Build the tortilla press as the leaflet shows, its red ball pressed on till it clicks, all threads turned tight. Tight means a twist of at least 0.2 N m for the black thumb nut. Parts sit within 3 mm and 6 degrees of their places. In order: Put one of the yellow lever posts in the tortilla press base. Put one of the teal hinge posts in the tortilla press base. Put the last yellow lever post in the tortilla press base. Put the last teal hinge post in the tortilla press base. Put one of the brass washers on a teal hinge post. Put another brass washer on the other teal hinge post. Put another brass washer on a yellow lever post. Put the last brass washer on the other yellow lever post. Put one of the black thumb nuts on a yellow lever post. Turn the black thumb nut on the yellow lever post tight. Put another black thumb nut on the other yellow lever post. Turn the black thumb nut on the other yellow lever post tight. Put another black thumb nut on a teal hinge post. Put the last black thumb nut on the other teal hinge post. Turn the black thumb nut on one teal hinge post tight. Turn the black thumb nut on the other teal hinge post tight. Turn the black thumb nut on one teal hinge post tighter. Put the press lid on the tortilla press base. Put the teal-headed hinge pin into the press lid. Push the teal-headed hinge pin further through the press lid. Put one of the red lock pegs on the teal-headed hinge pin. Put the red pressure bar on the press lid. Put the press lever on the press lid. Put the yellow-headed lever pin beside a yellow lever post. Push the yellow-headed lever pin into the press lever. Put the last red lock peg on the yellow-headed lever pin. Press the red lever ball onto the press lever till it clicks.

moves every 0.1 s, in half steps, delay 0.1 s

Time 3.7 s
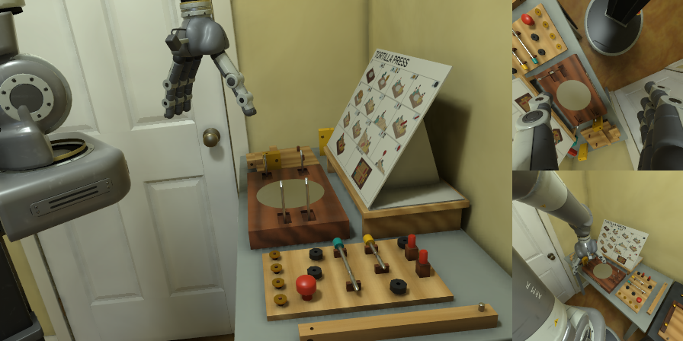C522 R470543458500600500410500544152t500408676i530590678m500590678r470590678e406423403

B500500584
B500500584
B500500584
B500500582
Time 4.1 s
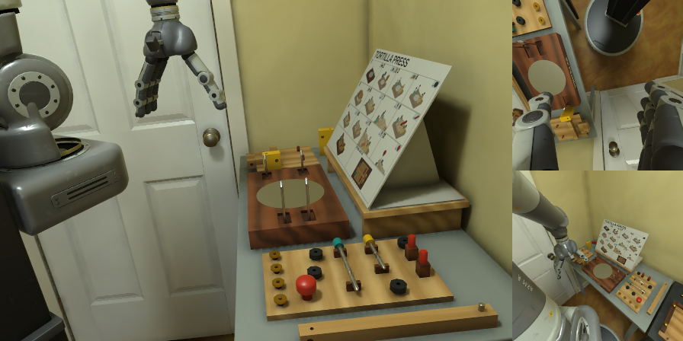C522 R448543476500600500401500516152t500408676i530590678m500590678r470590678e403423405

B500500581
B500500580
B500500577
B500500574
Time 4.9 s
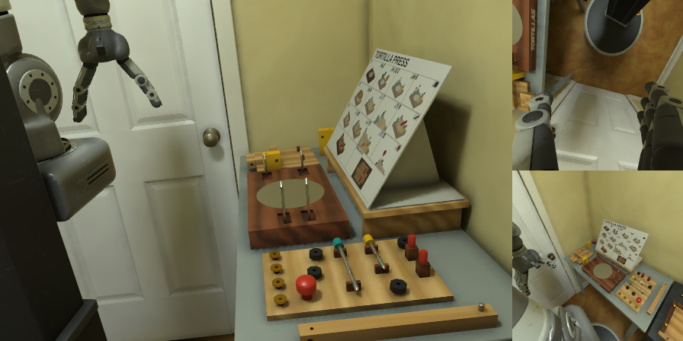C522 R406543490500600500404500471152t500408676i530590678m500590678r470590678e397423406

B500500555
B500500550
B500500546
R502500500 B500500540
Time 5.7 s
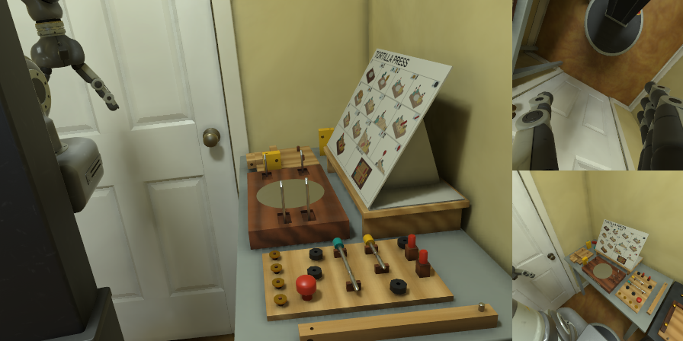C522 R382543489500600500415500448152t500408676i530590678m500590678r470590678e393423405

R502498502 B500500511
hold
B505500501
B516500499
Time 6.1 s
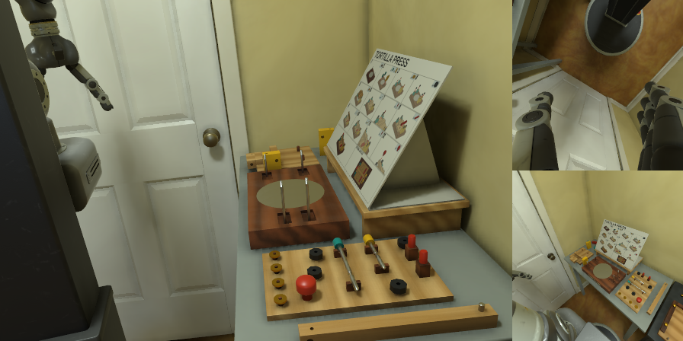C522 R380543489500600500416500446152t500408676i530590678m500590678r470590678e393423405

B530500499
R499504506 B542500499
B551500500
B557500500
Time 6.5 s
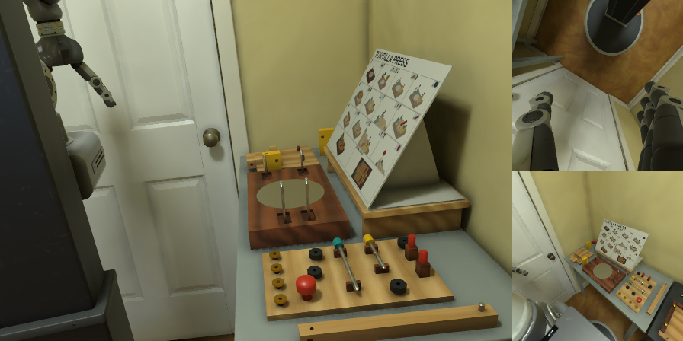C522 R377543506500600500416500446152t500408676i530590678m500590678r470590678e390423423

B561500499
B561500499
B558500500
B552500500
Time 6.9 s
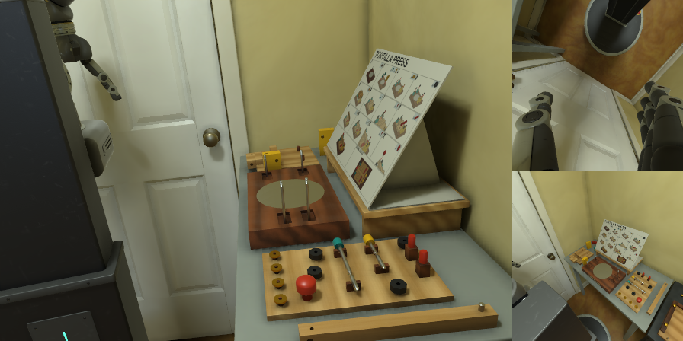C522 R372543530500600500415500447152t500408676i530590678m500590678r470590678e386423443

B543500500
B532500500
B519500500
B507500499
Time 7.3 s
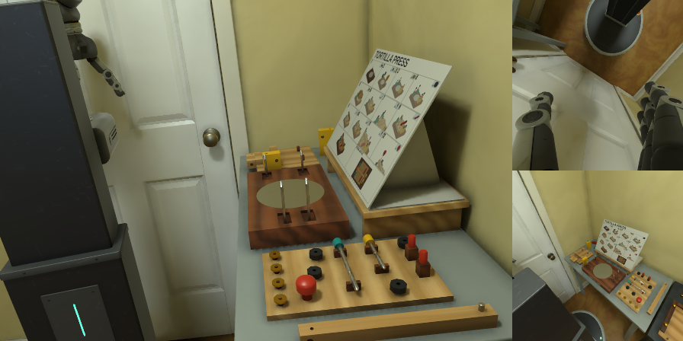C522 R369543548500600499415500447152t500408676i530590678m500590678r470590678e382423464

B500500494
B499500486
B500500477
B500500468
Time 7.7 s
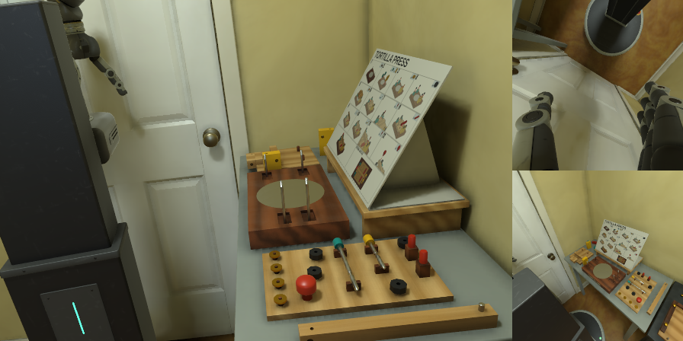C522 R372543547500600500414500449152t500408676i530590678m500590678r470590678e382423464

B500500460
R502498498 B500500453
B500500446
R502500502 B500500440
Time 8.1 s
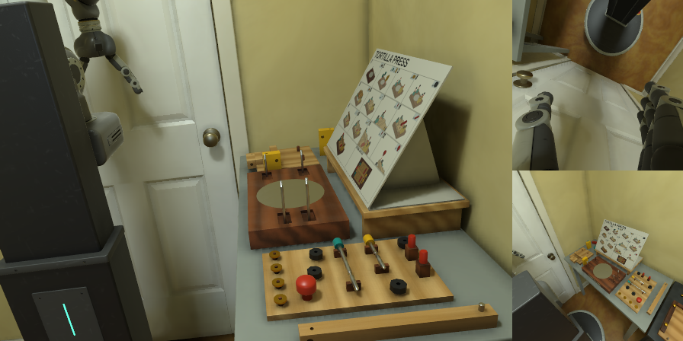C522 R387543549500600500407500463152t500408676i530590678m500590678r470590678e384423464

B500500435
B500500430
B500500425
B500500423
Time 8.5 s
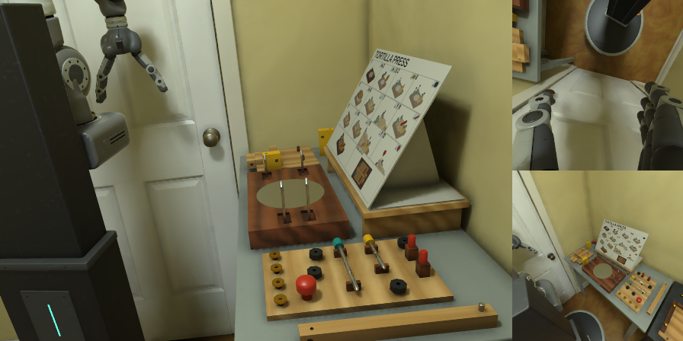C522 R405543547500600500402500480152t500408676i530590678m500590678r470590678e387423464

B500500421
B500500420
B500500420
B500500421
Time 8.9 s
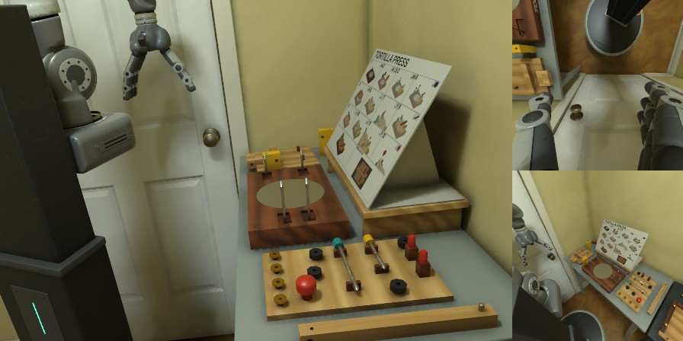C522 R428543540500600500400500505152t500408676i530590678m500590678r470590678e390423464

B500500422
B500500425
B500500428
B500500433
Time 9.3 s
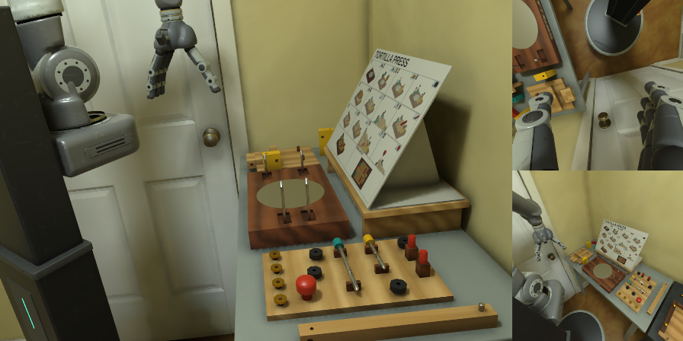C522 R447543528500600500404500528152t500408676i530590678m500590678r470590678e393423463

B500500439
B500500445
B500500451
B500500459
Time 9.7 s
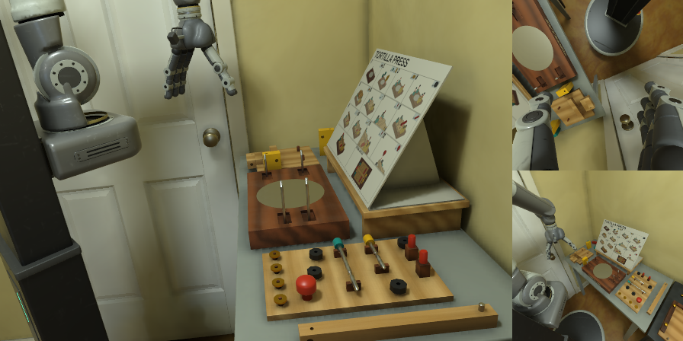C522 R461543514500600500412500547152t500408676i530590678m500590678r470590678e395423461

B500500467
R498500500 B500500475
B500500483
R498500502 B500500492
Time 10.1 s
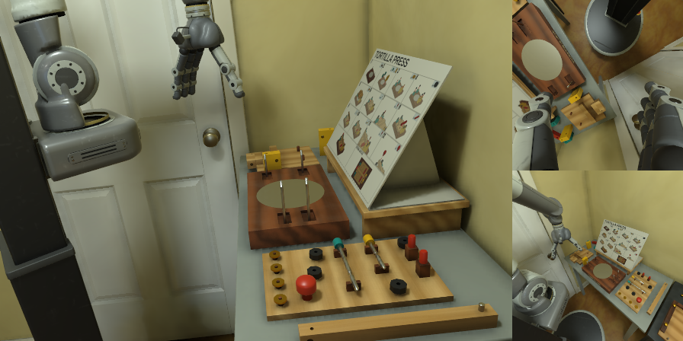C522 R466543508500600500416500554152t500408676i530590678m500590678r470590678e396423461

hold
hold
hold
hold
hold
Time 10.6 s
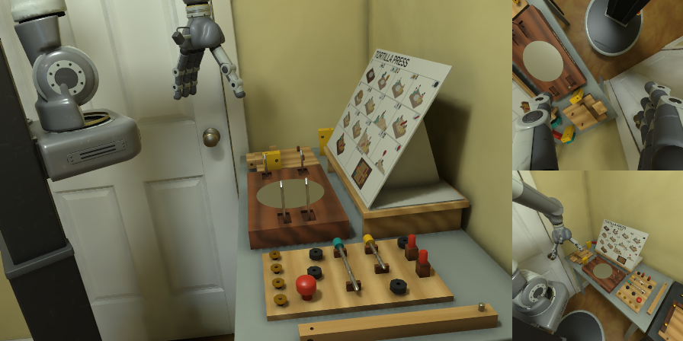C522 R466543508500600500416500554152t500408676i530590678m500590678r470590678e396423461

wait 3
Ri500502499r500502499
Ri500511495r500511495
Ri500517491r500517491
Ri500523487r500523487
Ri500521487r500521487
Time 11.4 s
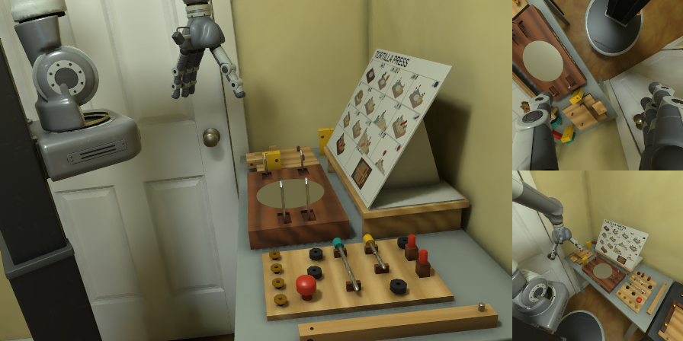C522 R466543508500600500416500554152t500408676i530602672m500590678r470602672e396423461

Ri500519487r500519487
hold
hold
Ri500502498r500502498
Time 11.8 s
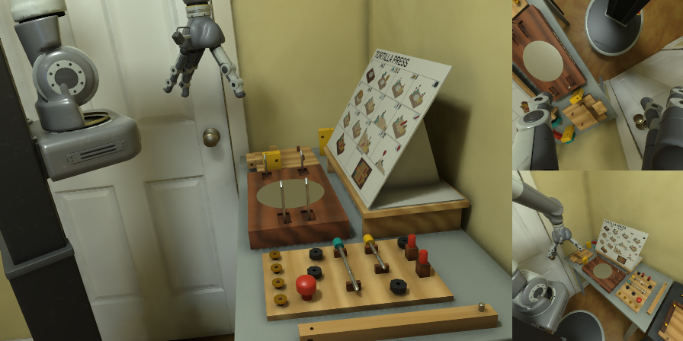C522 R466543508500600500416500554152t500407676i530623659m500590678r470623659e396423461

R502490500t500509500m500492500
R502474502t500512500m500488500
R517476513500496500500t500511500m500489500
R545496532500492500500t500509499m500490499
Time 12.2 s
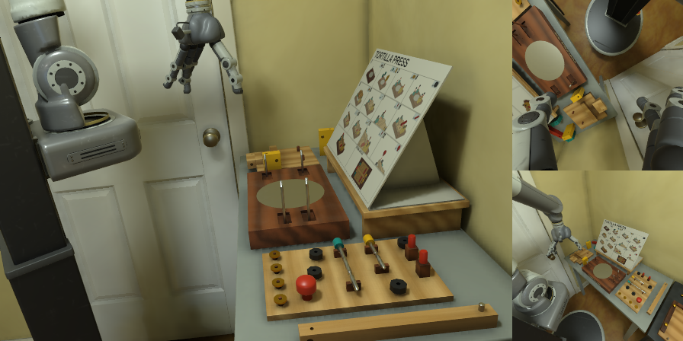C522 R468539509500600500415500553138t500418677i530622659m500579679r470622659e396423460

R570522550500490500500t500508499m500489499
R583542559500488500500t500507500m500489500
R585550559500486500500t500507500m500488500
R585554559502486500500t500507500m500487500
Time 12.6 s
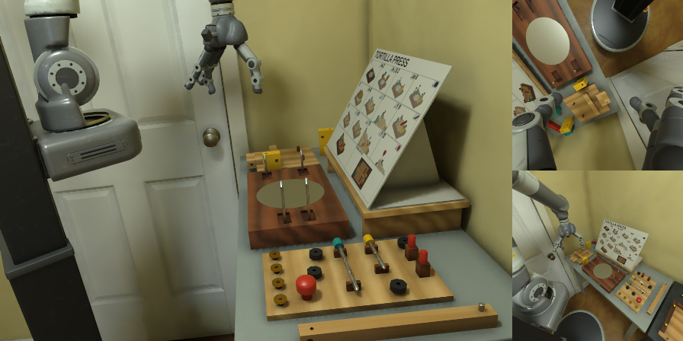C522 R482545519499600499411500546119t500425676i530622659m500568678r470622659e412424468

R587554563502486498500t500507500m500488500
R587552563502486498500t500508499m500488500
R585552561502486498500t500508499m500488499
R587552559502484498500t500509500m500495500
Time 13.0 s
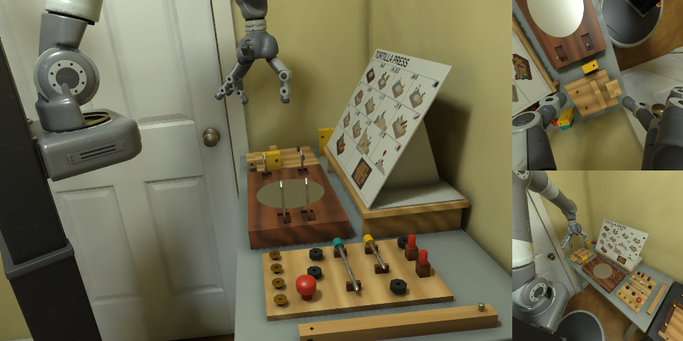C522 R504558534499600499407499535093t500435676i530622659m500551678r470622659e440435482

R587554561502486498500t500509500m500495500
R587554563502486498500t500510500m500497499
R585552563502486498500t500510500
R585552561502486498500t500510499
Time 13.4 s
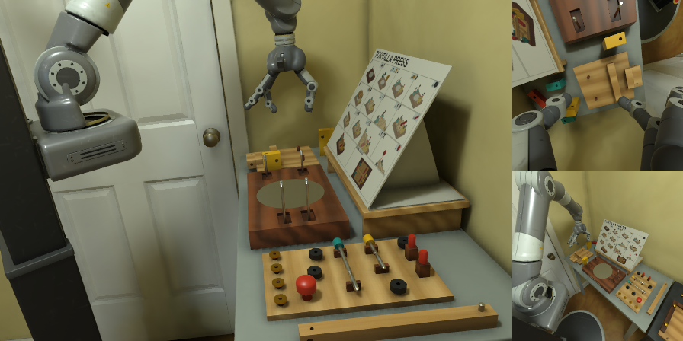C522 R521568546498600499404499526080t500443676i530622659m500547677r470622659e455446490

R587552561502486496500t500502500i500502498m500494499r500502498
R587552563502486496500t500511499i500499500m500479496r500499500
R579552558502486498500t500503500i500502498m500496500r500502498
R566552549502488498500t500513499i500501499m500487498r500501499
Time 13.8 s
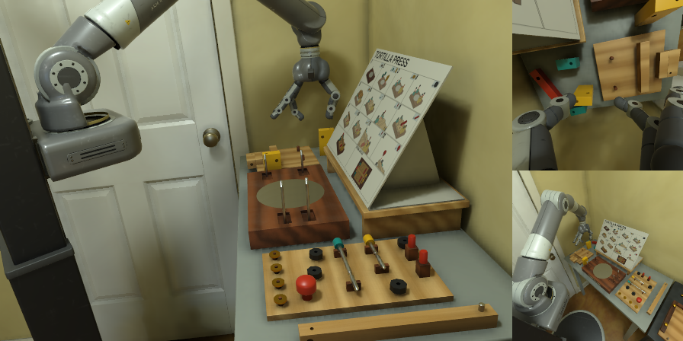C522 R540580559499600499401499516060t500452675i530620661m500535675r470620661e470467501

R547548532502492498500t500499499i500505496m500513502r500505496
R521542514i500505496r500505496
R504528504
Ri500503497r500503497
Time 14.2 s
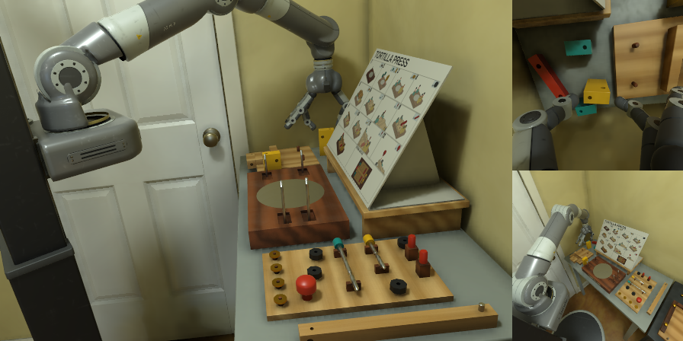C522 R548591565499600499401499511067t500453675i530623659m500544677r470623659e477485507

R500502500i500502498r500502498
hold
R500500500
hold
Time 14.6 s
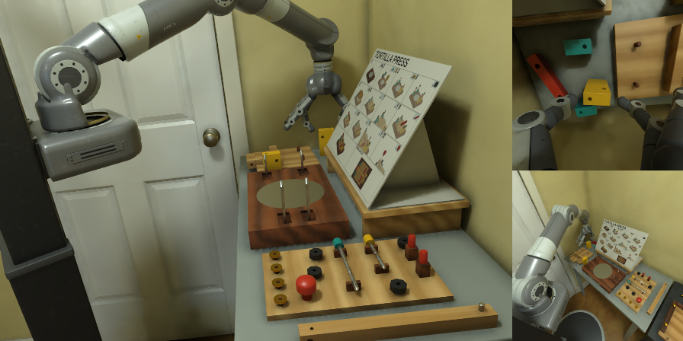C522 R548591565500600500401500511070t500452674i530624657m500546677r470624657e477485507

hold
hold
R500512498t500504495m500496494
R500528498t500505493m500495493
R500546498t500505493m500495493
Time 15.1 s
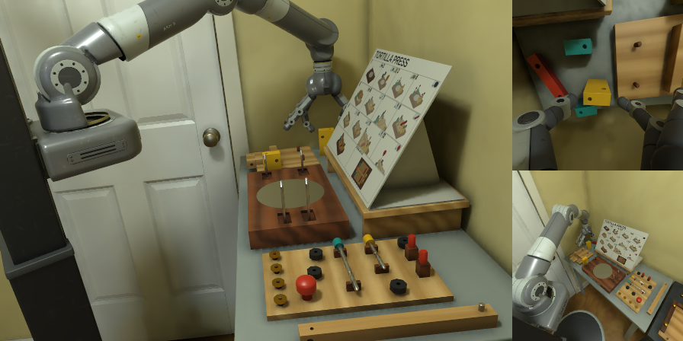C522 R548593564500600500401500511065t500454673i530625657m500543674r470625657e477486507

R502554500t500504492m500496492
R500546500t500503494m500496493
R500534498t500502495m500496492
R500516500502500498500t500501497m500496495
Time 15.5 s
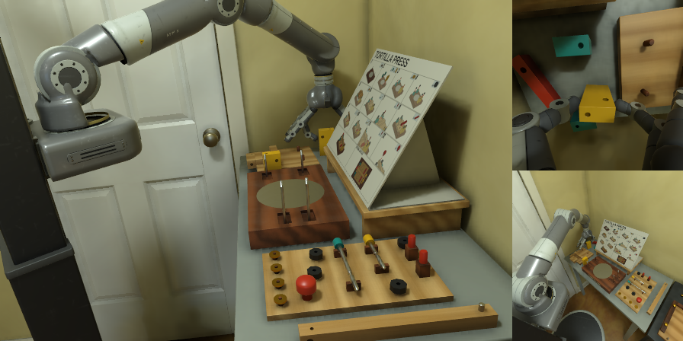C522 R548603564500600500401500511053t500460664i530625657m500537664r470625657e479492508

R500506500t500501497m500496497
Rt500502496m500496499
Rt500503497
Rt500502502i500499501m500495498r500499501
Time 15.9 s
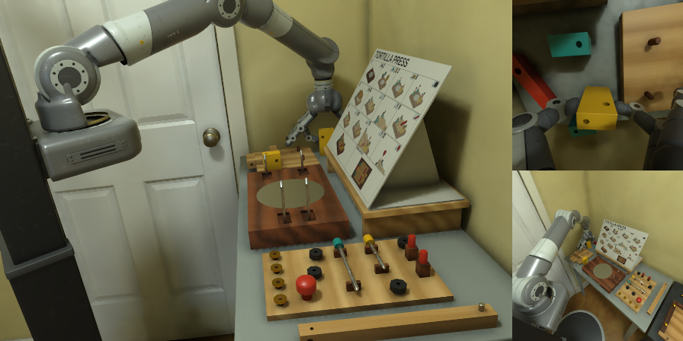C522 R548604564500600500401500511048t500462659i530625657m500533661r470625657e479492508

Rt500508502i500494505m500485494r500494505
Rt500515499i500493506m500476488r500493506
Rt500518496i500493506m500475488r500493506
Rt500519493i500492506m500474488r500492506
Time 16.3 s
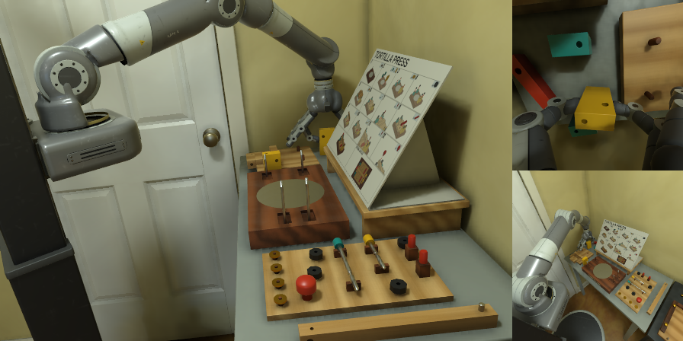C522 R548604564501600500401500511043t500463661i530619661m500530659r470619661e479492508

Rt500519490i500492506r500492506
Rt500518490i500492506r500492506
R498500500i500492505r500492505
R498496500i500492505r500492505
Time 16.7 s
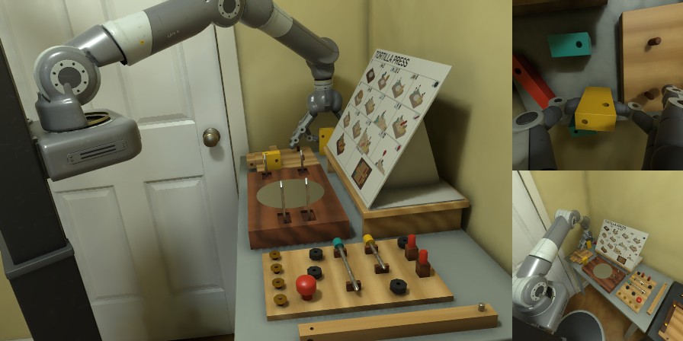C522 R548605564500600500401500511043t500464660i530611668m500531659r470611668e479492508

R500480496
R495462490i500494503r500494503
R479448466500502500500
R461444437500504500500t500517493i500495502r500495502
